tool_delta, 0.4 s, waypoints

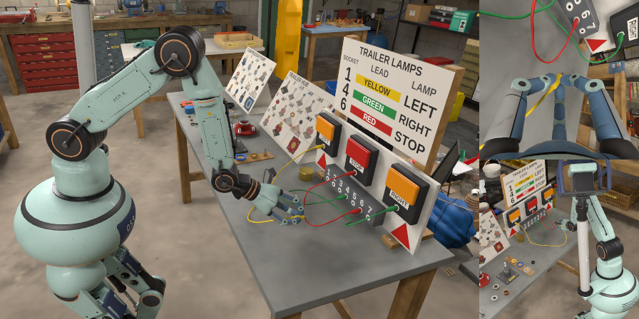R 173 653 804, 84 54 -1, 26 -42 -87, 10, tips 0 -14 147, 9 6 145, -11 8 146. Base. Camera 1545, 0 50 87, 100 -1 0

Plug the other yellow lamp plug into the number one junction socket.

R537426478521514484490t500505498i499498499m503495499 B500500500
